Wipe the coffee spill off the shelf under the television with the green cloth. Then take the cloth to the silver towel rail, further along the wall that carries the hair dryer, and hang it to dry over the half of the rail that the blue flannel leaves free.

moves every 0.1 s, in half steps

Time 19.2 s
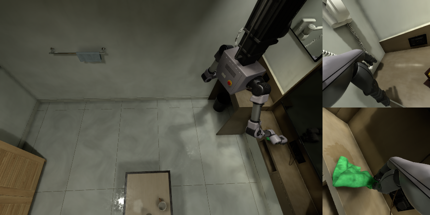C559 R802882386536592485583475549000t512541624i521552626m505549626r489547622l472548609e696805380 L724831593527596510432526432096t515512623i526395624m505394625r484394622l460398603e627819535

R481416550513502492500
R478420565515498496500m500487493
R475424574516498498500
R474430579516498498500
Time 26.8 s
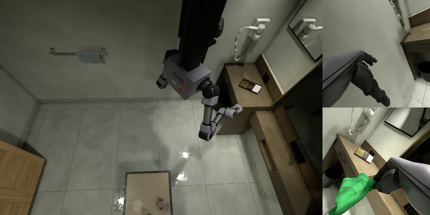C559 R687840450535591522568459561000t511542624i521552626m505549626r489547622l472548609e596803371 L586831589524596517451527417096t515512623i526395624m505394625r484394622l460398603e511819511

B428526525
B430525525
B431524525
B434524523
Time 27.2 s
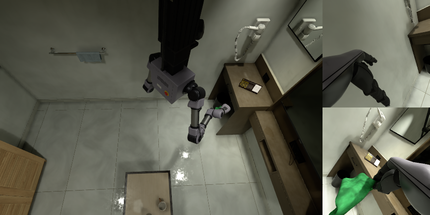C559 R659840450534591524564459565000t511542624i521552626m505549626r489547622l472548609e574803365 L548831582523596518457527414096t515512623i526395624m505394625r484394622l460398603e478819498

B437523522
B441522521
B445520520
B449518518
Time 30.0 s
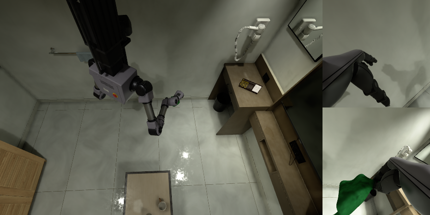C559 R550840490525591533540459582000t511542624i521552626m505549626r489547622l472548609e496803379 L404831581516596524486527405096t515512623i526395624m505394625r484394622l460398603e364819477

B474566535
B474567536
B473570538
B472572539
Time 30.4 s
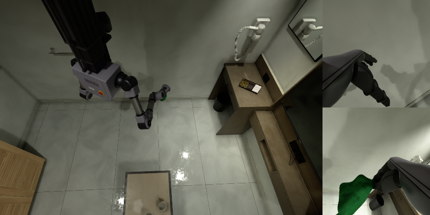C559 R515840508521591536531459586000t511542624i521552626m505550626r489547622l472548609e474803392 L360830583513596526496527404096t515512623i526395624m505394625r484394622l460398603e332819475

B472571538
B470573539
B470574540
B471574540
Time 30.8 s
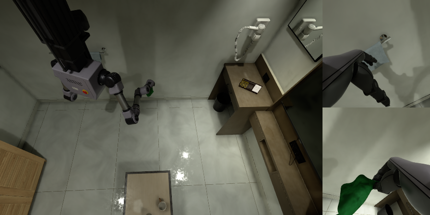C559 R476841523517591538521459589000t511542624i521552626m505550626r489547622l472548609e448803403 L313831580510596527507527404096t515512623i526395624m505394625r484394622l460398603e298819470

B471573539
B471573539
B472572538
B472572538
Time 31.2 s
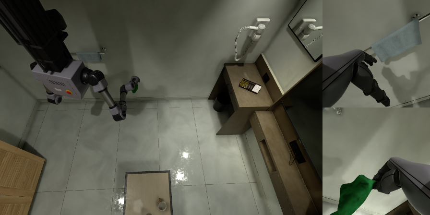C559 R436840533512591540511459591000t511542624i521552626m505550626r489547622l472548609e421803411 L268831572507596528517527405096t515512623i526395624m505394625r484394622l460398603e265819461

B473570537
B473568537
B474565535
B476562533
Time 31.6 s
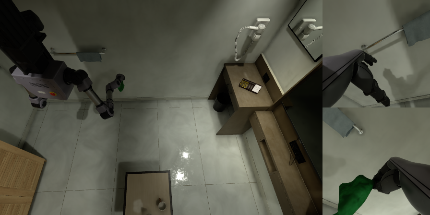C559 R398840539508591541502459591000t511542624i521552626m505550626r489547622l472548609e395803416 L227831560504596529527527408096t515512623i526395624m505394625r484394622l460398603e235819449

B477560532
B478557531
B479555529
B480551527
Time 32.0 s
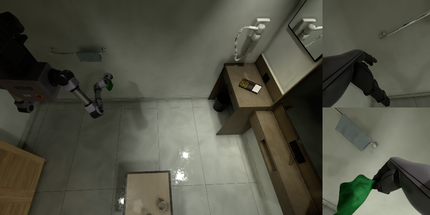C559 R365840541505591541494459591000t511542624i521552626m505550626r489547622l472548609e373803418 L193831547502596529535527410096t515512623i526395624m505394625r484394622l460398603e210819436

B482547525
B484543523
B486539521
B487534518
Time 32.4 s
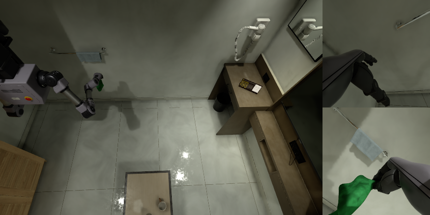C559 R341840540502591541488459590000t511542624i521552626m505550626r489547622l472548609e356803418 L169830535500596529541527413096t515512623i526395624m505394625r484394622l460398603e193819426

B489529516
B491524513
B493520510
B494515508
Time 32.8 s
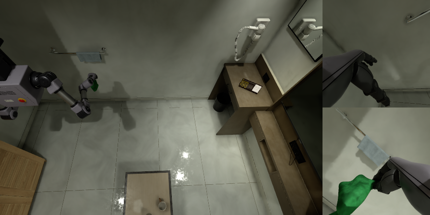C559 R328840539500591542485459590000t511542624i521552626m505550626r489547622l472548609e347803418 L156831528499596529544527414096t515512623i526395624m505394625r484394622l460398603e183819419

B496510505
B498505503
hold
hold
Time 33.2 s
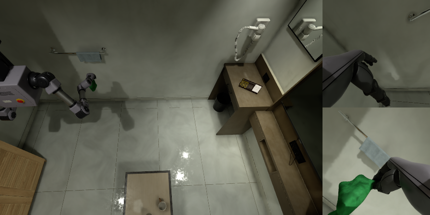C559 R326840539500591542484459590000t511542624i521552626m505550626r489547622l472548609e344803418 L154831527498596529545527415096t515512623i526395624m505394625r484394622l460398603e180819417

hold
hold
hold
hold
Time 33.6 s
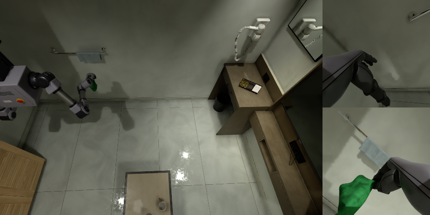C559 R326840539500591542484459590000t511542624i521552626m505550626r489547622l472548609e344803418 L154831527498596529545527414096t515512623i526395624m505394625r484394622l460398603e180819417

hold
hold
hold
hold
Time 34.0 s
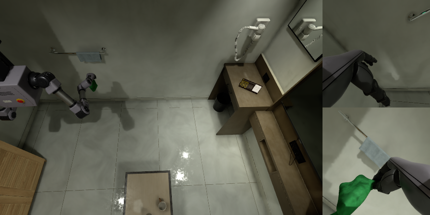C559 R326840539500591542484459590000t511542624i521552626m505550626r489547622l472548609e344803418 L154831527498596529545527414096t515512623i526395624m505394625r484394622l460398603e180819417

hold
hold
hold
hold
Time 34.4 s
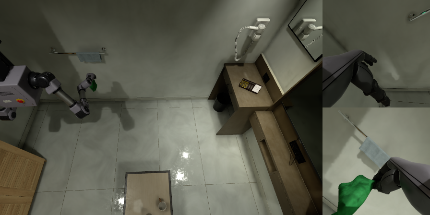C559 R326840539500591542484459590000t511542624i521552626m505550626r489547622l472548609e344803418 L154831527498596529545527414096t515512623i526395624m505394625r484394622l460398603e180819417

hold
hold
hold
hold
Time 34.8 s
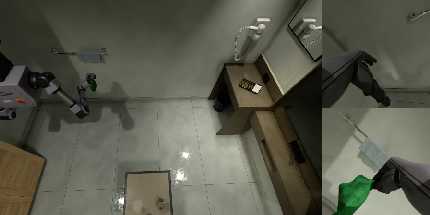C559 R326840539500591542484459590000t511542624i521552626m505550626r489547622l472548609e344803418 L154831527498596529545527414096t515512623i526395624m505394625r484394622l460398603e180819417

hold
hold
hold
hold
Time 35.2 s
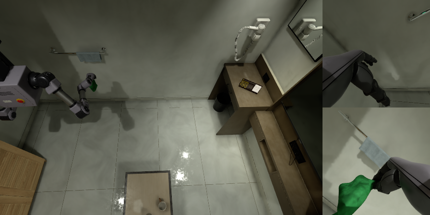C559 R326840539500591542484459590000t511542624i521552626m505550626r489547622l472548609e344803418 L154831527498596529545527414096t515512623i526395624m505394625r484394622l460398603e180819417

hold
hold
hold
hold
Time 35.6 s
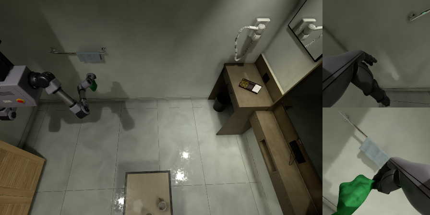C559 R326840539500591542484459590000t511542624i521552626m505550626r489547622l472548609e344803418 L154831527498596529545527414096t515512623i526395624m505394625r484394622l460398603e180819417

hold
hold
hold
hold
